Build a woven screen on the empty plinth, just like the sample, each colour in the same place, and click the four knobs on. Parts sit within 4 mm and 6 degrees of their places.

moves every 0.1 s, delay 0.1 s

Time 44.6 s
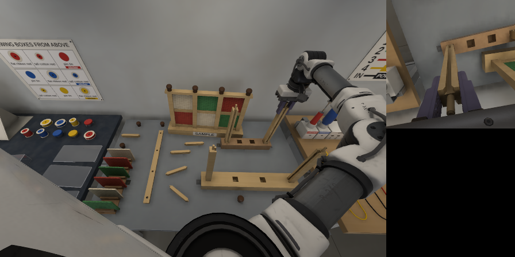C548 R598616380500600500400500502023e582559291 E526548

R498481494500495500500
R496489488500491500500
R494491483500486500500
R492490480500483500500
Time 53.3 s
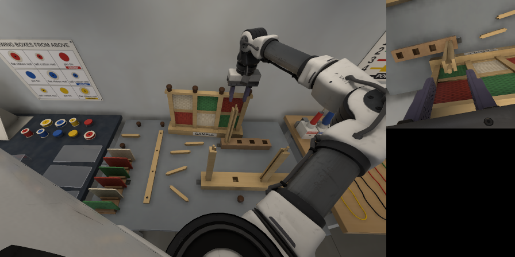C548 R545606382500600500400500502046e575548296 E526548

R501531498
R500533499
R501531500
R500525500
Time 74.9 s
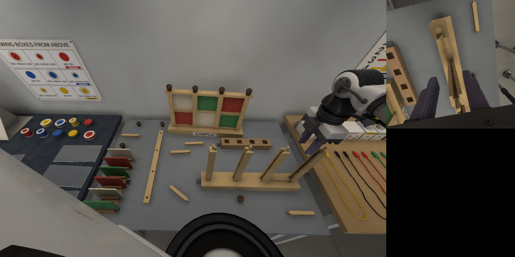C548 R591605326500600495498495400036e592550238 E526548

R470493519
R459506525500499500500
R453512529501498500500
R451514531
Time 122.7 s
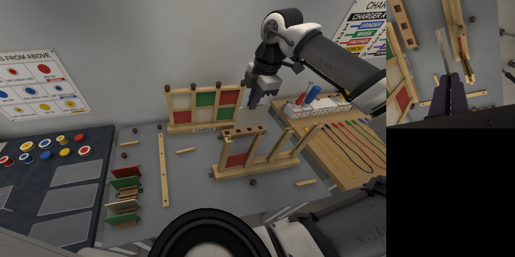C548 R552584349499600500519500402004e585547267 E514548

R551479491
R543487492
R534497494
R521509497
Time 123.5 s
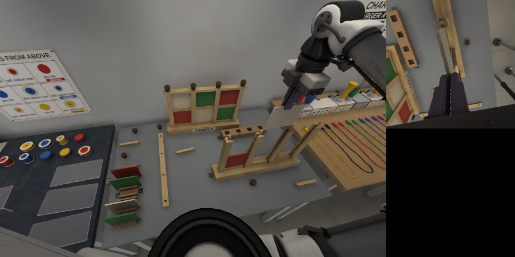C548 R572582346500600500519500402004e588550260 E514548

hold
hold
R502508501
R504517502500499500500
R504524501
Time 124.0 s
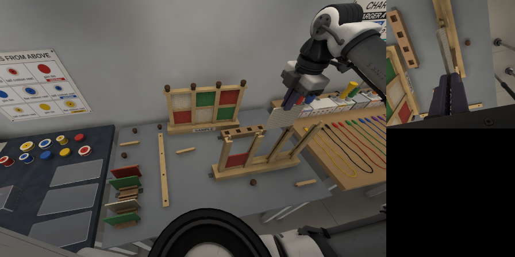C548 R573586346500600500520500402004e588551260 E514548

R502524501
R500525500
R500526500
R500531500
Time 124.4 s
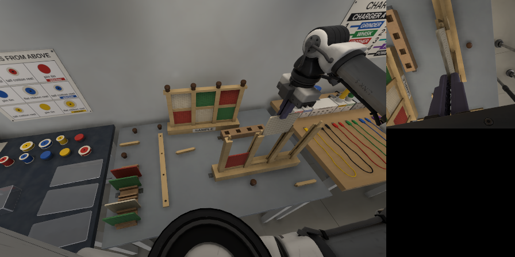C548 R574596346500600500520500402004e590557259 E514548

R500537500
R500543500
R500547500
R500548500
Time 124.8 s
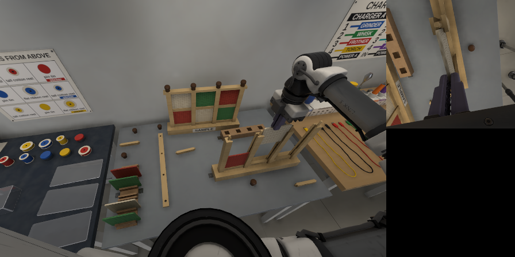C548 R574612346500600500520500402004e592565258 E514548

R500548500
R500548500500500499500
R500548500
R499546500499500500500
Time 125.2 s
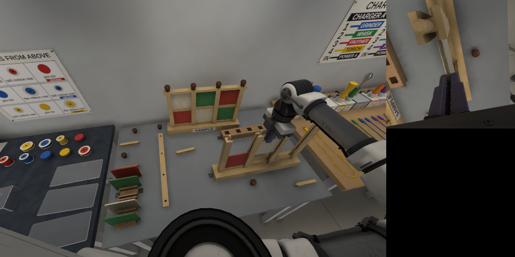C548 R574632346500600499520499402004e592574258 E514548

R500542500
R500532500
R500521500
R500510500
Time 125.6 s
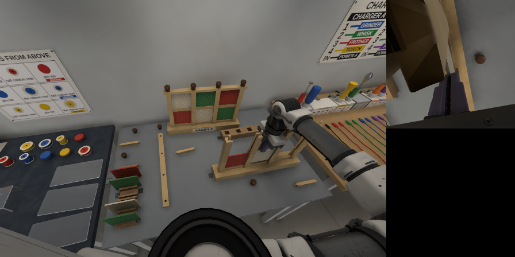C548 R574645346500600499520499402004e592580258 E514548

hold
R500503500500500500500
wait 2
R500503500500500500524
hold
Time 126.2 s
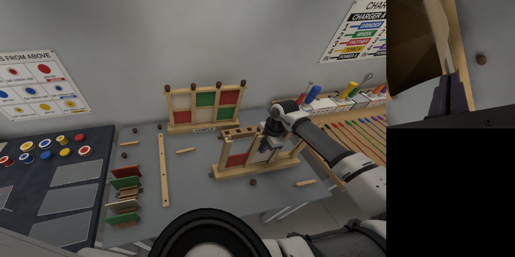C548 R574645346500600499520499402004e593581259 E514548

hold
hold
hold
hold
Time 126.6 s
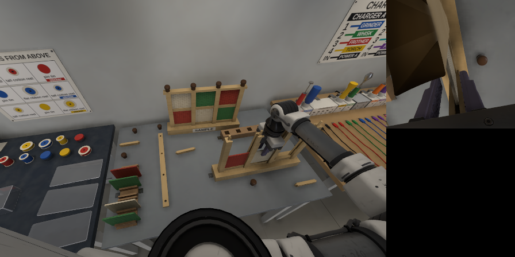C548 R574646346500600499520499402028e592581258 E514548

R500494499
R500484500
R500470500
R500456500
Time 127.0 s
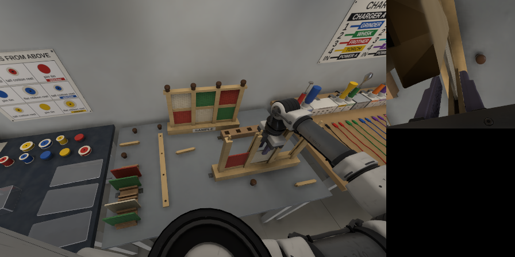C548 R574640346500600499520499402028e593578258 E514548

R500447500
R501442500
R497442500
R491444499
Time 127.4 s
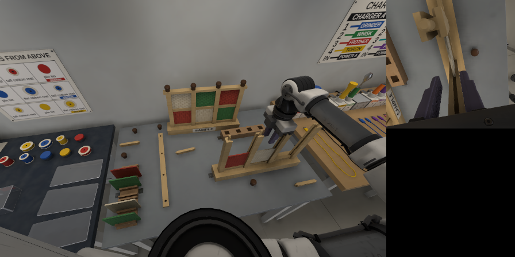C548 R574618346500600499520499402028e592566258 E514548

R478453498
R464466496
R451480494
R444491493
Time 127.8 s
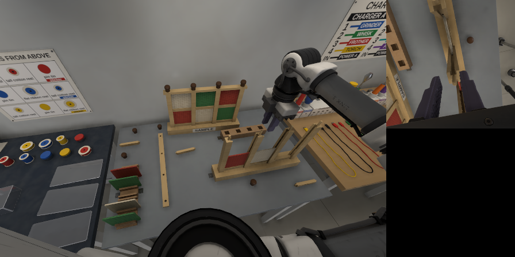C548 R561603345500600499520499402028e590558260 E514548

R441497493
R441499493
R441500493
R441501492
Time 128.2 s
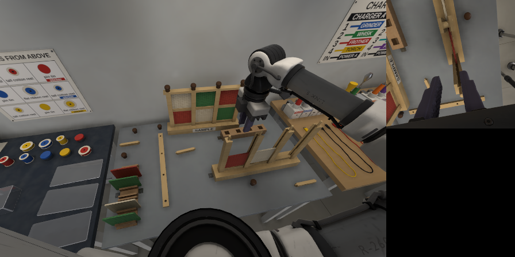C548 R537602342501600499520499402028e587554268 E514548

R441503490
R442504488
R442506485500500501500
R443509483
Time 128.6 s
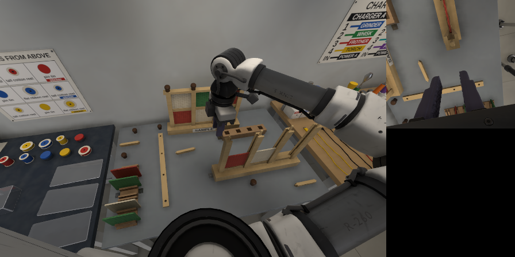C548 R514604337501600499520499402028e583550279 E514548

R445512481
R446514479
R448516477
R449519475
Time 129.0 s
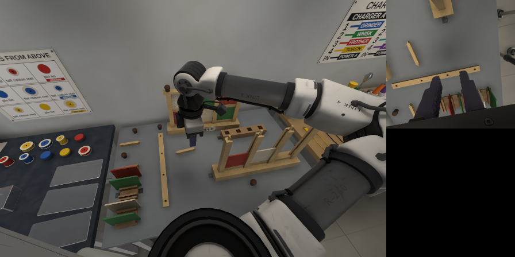C548 R492610329501600499520499402028e575547292 E514548

R452521473
R453523470e472510540
R455524469e470521543
R456526468500500501500e464518542
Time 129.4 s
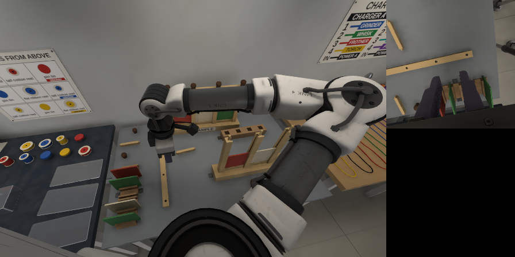C548 R474618317501600499520499402028e563550308 E514548

R457526468
R456526468
R456526468
R457526468
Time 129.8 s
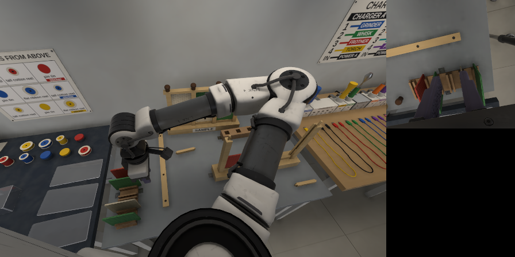C548 R456629305501600500519500402028e543552323 E514548

R458526467
R457525467
R458525468
R459524470
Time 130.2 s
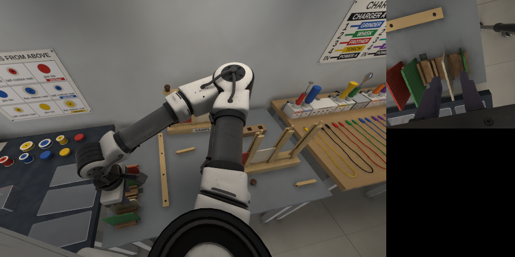C548 R440639292501600500520500402028e516556333 E514548

R466521475
R475515481
R485509488
hold
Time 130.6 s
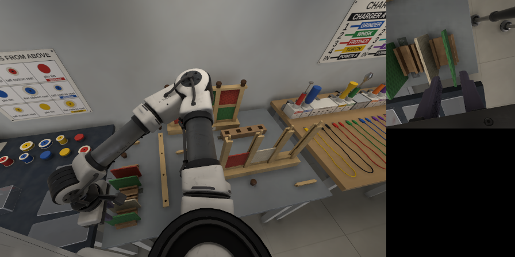C548 R429646284501600500520500402028e498560335 E514548

R498501499
hold
hold
R501507501
R501515502
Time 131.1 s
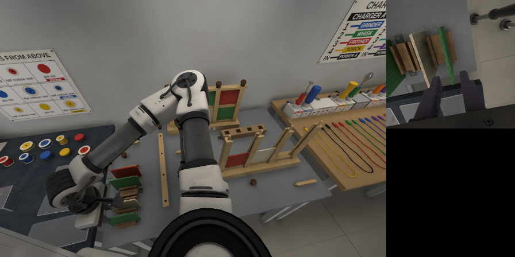C548 R428647284500600500520500402028e498561335 E514548

R502523503
R501526502
R501523501
R500516500
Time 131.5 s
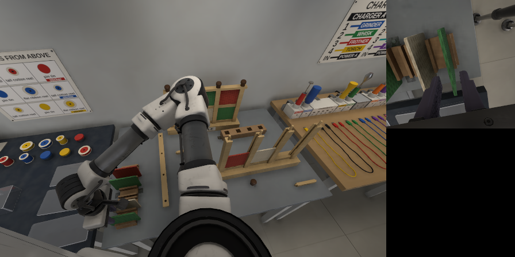C548 R429656284500600500520500402028e496566336 E514548

R500508501
R500503500
hold
hold
R500500500500500500472
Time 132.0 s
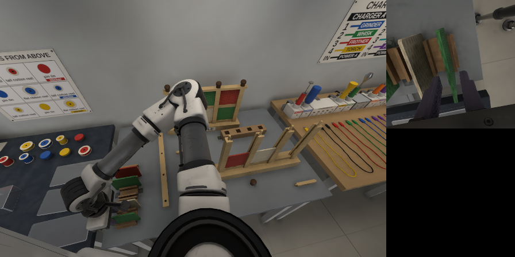C548 R429658284500600500520500402028e496568336 E514548

hold
hold
hold
hold
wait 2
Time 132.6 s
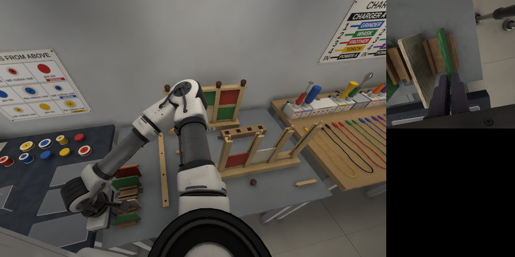C548 R429658284500600500520500402004e496568336 E514548

hold
R500495501
R500487501
R501474501
R503462501
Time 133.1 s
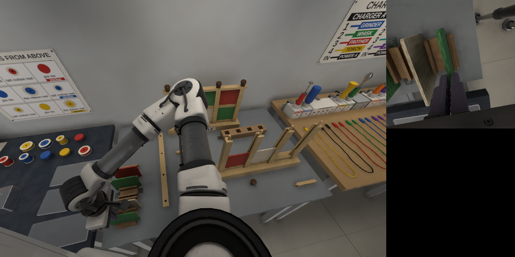C548 R429655285500600500519500402004e497565336 E514548

R509454506
R518453513e538475495
R529459521e552479492
R538469527e564485489
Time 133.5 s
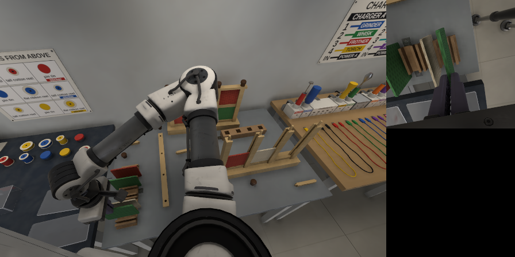C548 R434638288500600500520500402004e511555334 E514548

R544478531e570491484
R546483533
R546485533
R546485533501500500500
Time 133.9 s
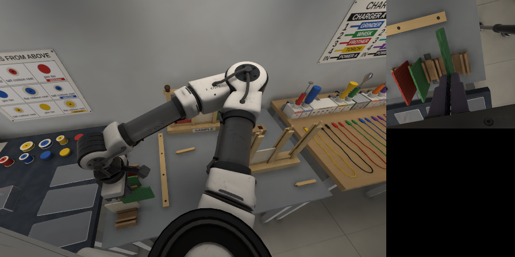C548 R451629300500600500520500402004e539552325 E514548

R547485533
R547485533
R547485533
R546486533
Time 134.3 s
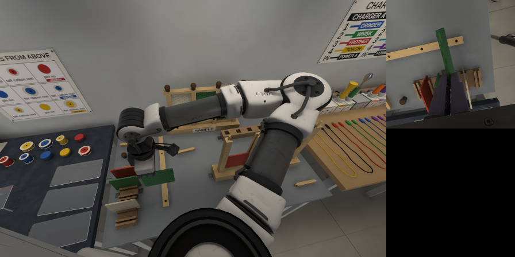C548 R469623313499600500520500402004e562553310 E514548

R546485533
R546485533
R547485533
R548485531
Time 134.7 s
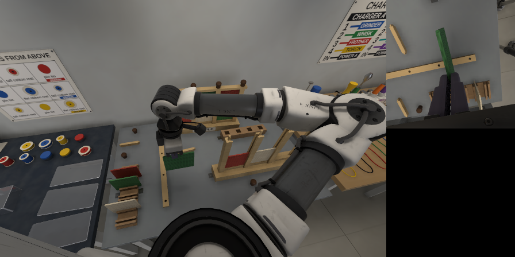C548 R488617326499600500520500402004e575555296 E514548

R549484529
R549483527
R550483526
R551483523
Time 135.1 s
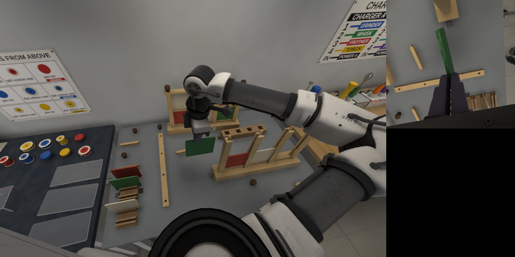C548 R507610338499600500520500402004e582556284 E514548

R552483521
R552482518
R553481516
R554481514
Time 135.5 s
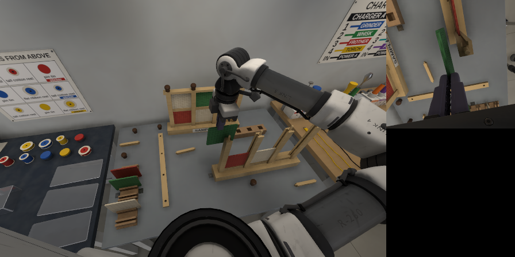C548 R527603346499600500520500402004e586557275 E514548

R554481511
R554480509
R554480507e500483482
R555480505e499481483
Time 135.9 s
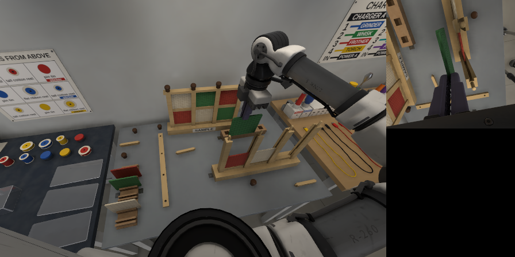C548 R549595350499600500520500402004e587554269 E514548

R555480503
R555480502500500499500
R555480501
R555480501
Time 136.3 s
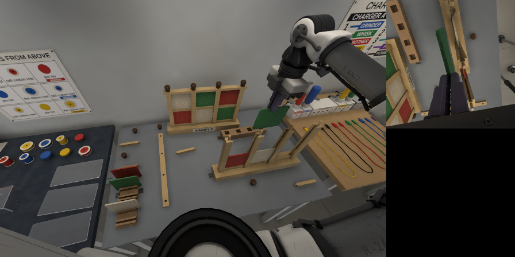C548 R571587351499600500520500402004e587550265 E514548

R554480500
R553481501
R549485501
R540494501
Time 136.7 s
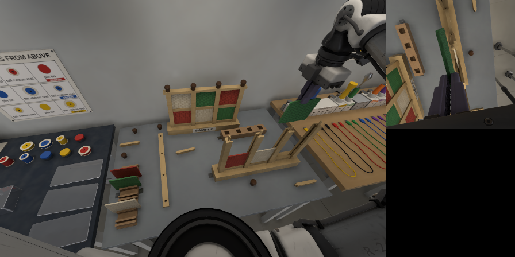C548 R592579352499600500520500402004e586548266 E514548

R528505501
R516514501
R506515501
R502509500
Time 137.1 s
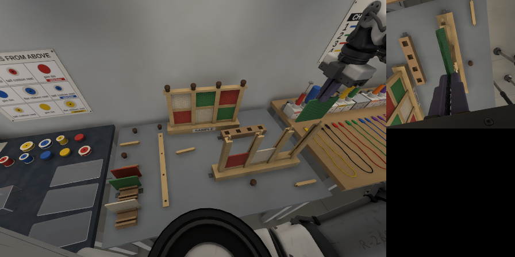C548 R603581352499600500520500402004e587550267 E514548

hold
R500500500
hold
hold
hold
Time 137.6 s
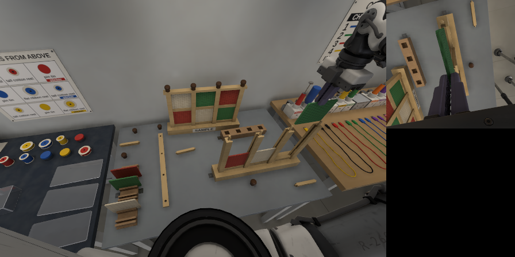C548 R603582352500600500520500402004e587551267 E514548

R502507501
R504515501
R504521501
R502523501
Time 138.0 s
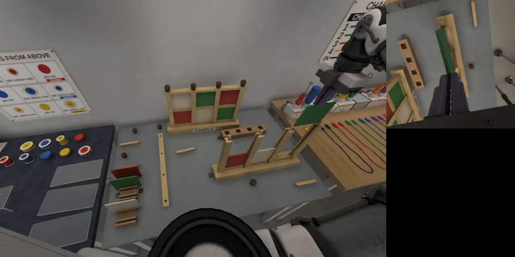C548 R604587352500600500520500402004e588553266 E514548

R500524500
R500527500
R500533500
R500541500
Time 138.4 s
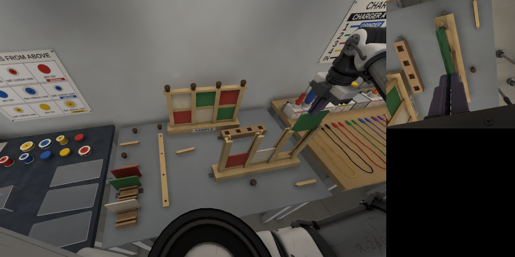C548 R604598352500600500520500402004e589559265 E514548

R500546500
R500547500
R500547500
R500547500
